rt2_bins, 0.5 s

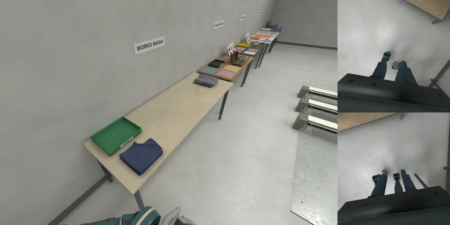R 477 -194 288, 8 -1 -100, -3 -100 1, 40. L 428 120 290, 7 2 -100, 16 -99 -1, 40. Base. Camera 105 -4 1110, -61 -48 -62, -61 79 -2

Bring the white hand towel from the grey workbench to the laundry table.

0 128 128 128 128 128 128 163 128 128 128 128 128 128 163 246 125 126
